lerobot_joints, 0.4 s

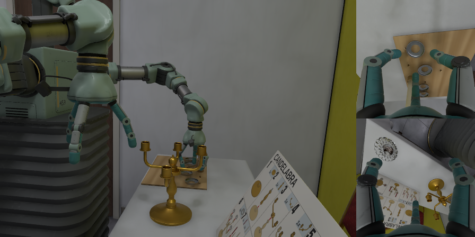R joints 101 72 -79 133 -119 130 106, 329 -329 309, 0 0 -100, 0 100 0, 142, tips 0 -82 147, 71 41 147, -71 41 147. L joints 96 34 -121 93 -106 73 -120, 522 210 90, -1 0 -100, -91 -42 1, 69, tips 0 43 147, 37 -21 147, -37 -21 147. Torso joints 364. Base. Camera 551 -845 464, -9 98 -17, 99 10 4
{"right_j1.pos": 101.3, "right_j2.pos": 71.9, "right_j3.pos": -78.8, "right_j4.pos": 132.6, "right_j5.pos": -119.4, "right_j6.pos": 130.1, "right_j7.pos": 106.1, "right_grip.pos": 100, "right_thumb_x.pos": 0.0, "right_thumb_y.pos": -81.8, "right_thumb_z.pos": 146.7, "right_index_x.pos": 70.7, "right_index_y.pos": 40.8, "right_index_z.pos": 146.7, "right_middle_x.pos": -70.7, "right_middle_y.pos": 40.8, "right_middle_z.pos": 146.7, "left_j1.pos": 95.9, "left_j2.pos": 33.9, "left_j3.pos": -121.1, "left_j4.pos": 92.5, "left_j5.pos": -106.0, "left_j6.pos": 73.3, "left_j7.pos": -119.6, "left_grip.pos": 49, "left_thumb_x.pos": 0.0, "left_thumb_y.pos": 42.6, "left_thumb_z.pos": 146.6, "left_index_x.pos": 36.6, "left_index_y.pos": -21.2, "left_index_z.pos": 146.6, "left_middle_x.pos": -36.8, "left_middle_y.pos": -21.3, "left_middle_z.pos": 146.6, "t1.pos": 364.4, "forward.pos": 0.0, "left.pos": 0.0, "turn_left.pos": 0.0}

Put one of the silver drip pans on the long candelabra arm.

{"right_j1.pos": 101.3, "right_j2.pos": 71.8, "right_j3.pos": -78.8, "right_j4.pos": 132.6, "right_j5.pos": -119.3, "right_j6.pos": 130.1, "right_j7.pos": 106.1, "right_grip.pos": 100, "right_thumb_x.pos": 0.0, "right_thumb_y.pos": -81.8, "right_thumb_z.pos": 146.7, "right_index_x.pos": 70.7, "right_index_y.pos": 40.8, "right_index_z.pos": 146.8, "right_middle_x.pos": -70.7, "right_middle_y.pos": 40.8, "right_middle_z.pos": 146.8, "left_j1.pos": 94.1, "left_j2.pos": 33.6, "left_j3.pos": -121.2, "left_j4.pos": 91.8, "left_j5.pos": -106.9, "left_j6.pos": 71.8, "left_j7.pos": -118.8, "left_grip.pos": 49, "left_thumb_x.pos": 0.0, "left_thumb_y.pos": 42.9, "left_thumb_z.pos": 147.0, "left_index_x.pos": 37.0, "left_index_y.pos": -21.3, "left_index_z.pos": 146.6, "left_middle_x.pos": -37.2, "left_middle_y.pos": -20.7, "left_middle_z.pos": 147.0, "t1.pos": 364.5, "forward.pos": 0.2, "left.pos": -0.1, "turn_left.pos": 0.0}
